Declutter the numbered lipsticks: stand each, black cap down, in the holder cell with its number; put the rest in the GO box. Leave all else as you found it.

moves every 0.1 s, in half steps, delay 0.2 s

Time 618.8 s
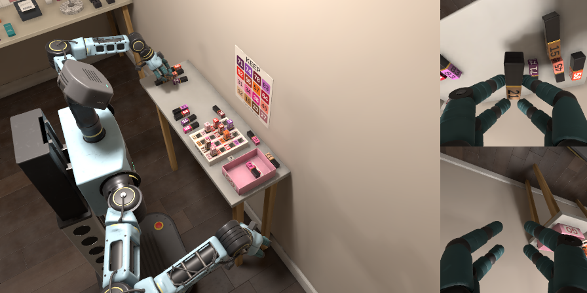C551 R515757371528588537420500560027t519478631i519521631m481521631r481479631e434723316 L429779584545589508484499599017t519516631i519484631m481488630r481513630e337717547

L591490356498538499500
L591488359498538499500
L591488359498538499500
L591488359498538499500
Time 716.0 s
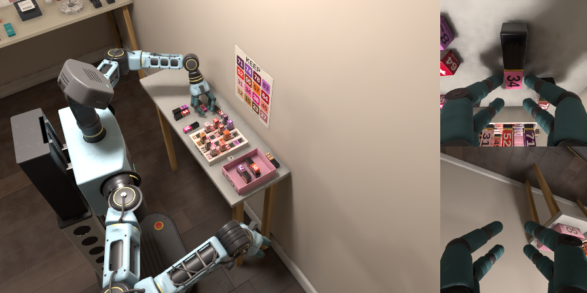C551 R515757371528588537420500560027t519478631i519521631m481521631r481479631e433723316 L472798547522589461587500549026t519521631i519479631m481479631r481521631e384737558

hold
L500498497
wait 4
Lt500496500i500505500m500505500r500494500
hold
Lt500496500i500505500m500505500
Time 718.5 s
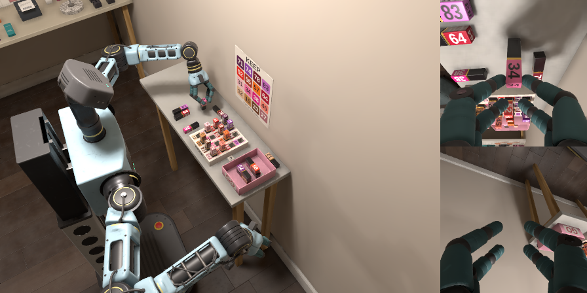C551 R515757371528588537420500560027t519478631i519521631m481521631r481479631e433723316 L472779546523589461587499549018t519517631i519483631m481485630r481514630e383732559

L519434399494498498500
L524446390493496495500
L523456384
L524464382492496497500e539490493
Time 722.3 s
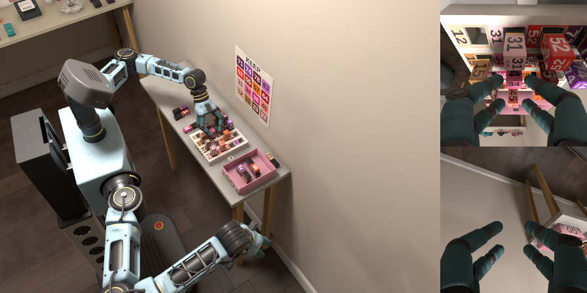C551 R516757371528588538420500560027t519478631i519521631m481521631r481479631e433722316 L482782502528585455585500553026t519521631i519479631m481480631r481520631e395736556

L489424509504482498500m500499501
L478422521507456493500
L467440533513434492500
L461464539516420491500
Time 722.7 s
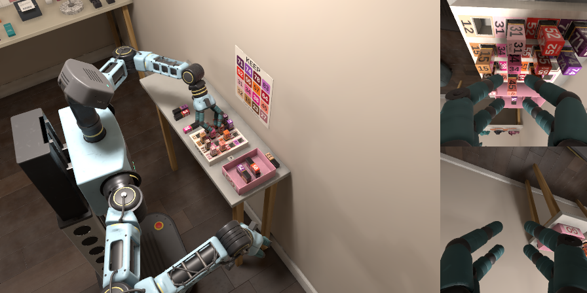C551 R516757371528588538420500560027t519478631i519521631m481521631r481479631e433722316 L481774503531585458582499558026t519521631i519479631m481479631r481520631e395733557

L460486540517416493500
L461502541519414494500
L460510543519414497500
L458512546520414499500e510494500
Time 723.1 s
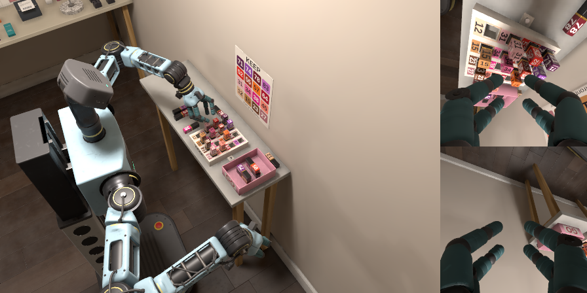C551 R515757371528588538420500560027t519478631i519521631m481521631r481479631e433722316 L475768510549586485548488587026t519521631i519479631m481479631r481521631e385729559

L453514553519414501500e519496497
L447516558519414504500e528496495
L437522569519416508500
L425526579518420510500
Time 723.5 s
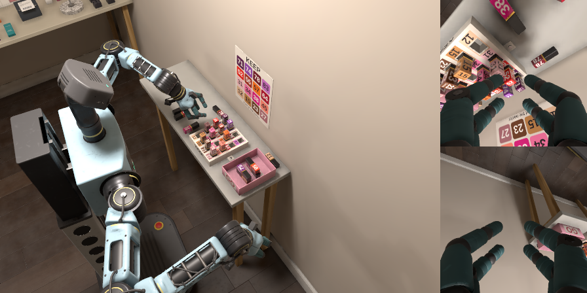C551 R516757371528588538420500560027t519478631i519521631m481521631r481479631e433723316 L468770519549585520500478597026t519521631i519479631m481479631r481521631e384728559

L415534590515428510500
L410544591512440511500
L422560577509454509500
L448572549
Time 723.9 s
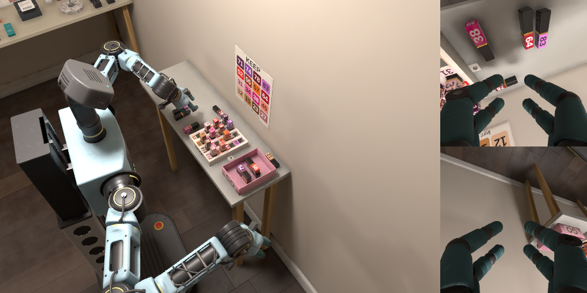C551 R516757371528588538420500560027t519478631i519521631m481521631r481479631e433723316 L456775533530584546459468585026t519521631i519479631m481479631r481521631e384729559

L474568523502486504500
L490544508
hold
hold
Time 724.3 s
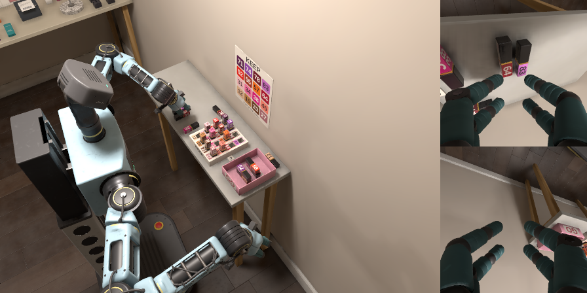C551 R515757371528588538420500560027t519478631i519521631m481521631r481479631e433723316 L447786542520583552447464577026t519521631i519479631m481479631r481521631e376731560

hold
hold
L507518505499498502500
L511536508
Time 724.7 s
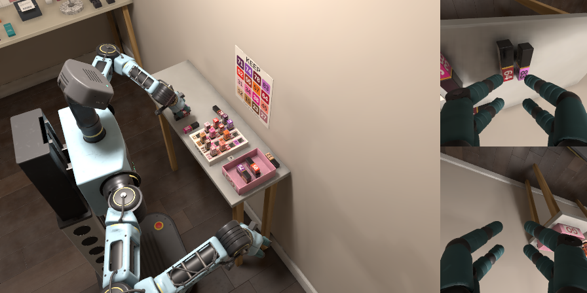C551 R515757371528588538420500560027t519478631i519521631m481521631r481479631e433723316 L447787542519583552446464576026t519521631i519479631m481479631r481521631e376732560

L511550508
L505548503500498500500
L499534502
L498516499500500497500
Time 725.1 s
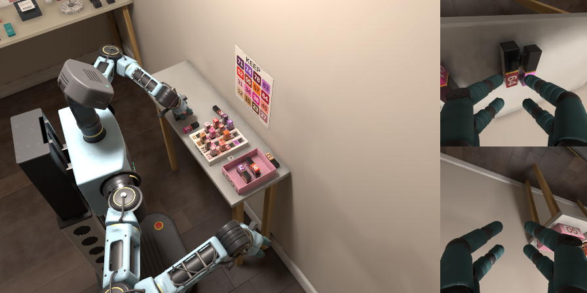C551 R516757371528588537420500560027t519478631i519521631m481521631r481479631e433723316 L449793543518583552446464576026t519521631i519479631m481479631r481521631e378734559

L500502497492500494500
L502494494484500489500
L503492492477500484500
L503492492475500480500
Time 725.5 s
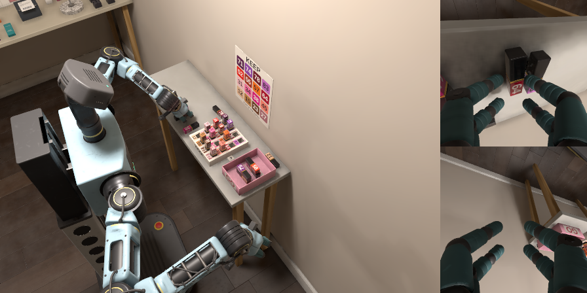C551 R515757371528588538420500560027t519478631i519521631m481521631r481479631e433723316 L449796543518584552445465576026t519521631i519479631m481479631r481521631e378735559

L503492492475500480500
L505492493475500480500
L506494492474500482500
L506490495475500483500
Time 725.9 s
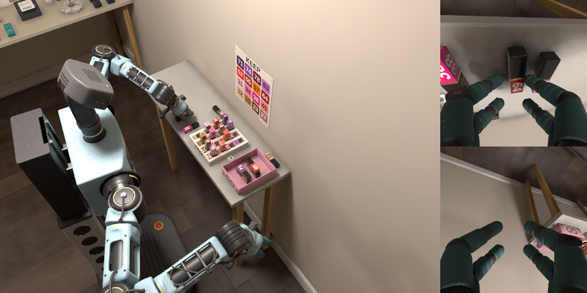C551 R515757371528588538420500560027t519478631i519521631m481521631r481479631e433723316 L450795541528588538442484580026t519521631i519479631m481479631r481521631e371733559

L507476500482500487500
L510460510
L522464525
L530480533
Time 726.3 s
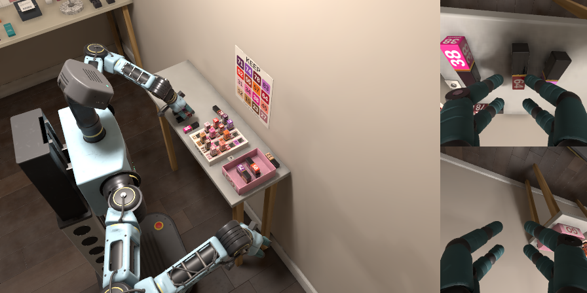C551 R515757371528588538420500560027t519478631i519521631m481521631r481479631e434723316 L452792540536589527441499581026t519521631i519479631m481479631r481521631e364731559

L527494528
hold
hold
L497498500
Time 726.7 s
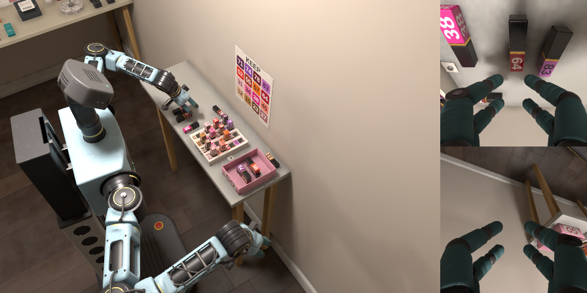C551 R516757371528588537420500560027t519478631i519521631m481521631r481479631e434723316 L456789545536589526441500581026t519521631i519479631m481479631r481521631e365730559

hold
L497502500
L497518505
L495534507502498501500
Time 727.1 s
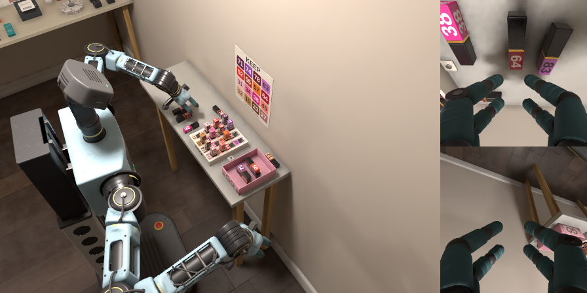C551 R515757371528588538420500560027t519478631i519521631m481521631r481479631e433723316 L456789545537589526441500581026t519521631i519479631m481479631r481521631e366730559

L495546507503496500500
L496548502
L497532500
hold
